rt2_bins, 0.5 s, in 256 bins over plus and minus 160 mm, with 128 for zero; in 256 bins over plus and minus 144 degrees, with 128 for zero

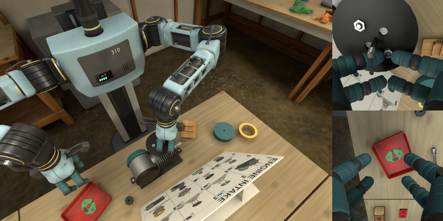R 411 -266 216, 0 0 -100, 100 0 0, 41, tips 18 -29 131, 19 29 131, -19 28 131, -19 -29 131. L 460 39 180, 0 0 -100, -72 70 0, 6, tips 19 11 109, 19 -11 109, -19 -8 108, -19 8 108. Base. Camera 706 -87 723, -54 28 -79, 54 84 -7

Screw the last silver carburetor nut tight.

0 128 128 128 128 128 128 160 128 128 128 128 128 128 128 128 128 128 128 128 113 128 128 128 128 183 239 128 128 128 128 128 128 128 126 129 128 130 129 128 128 128
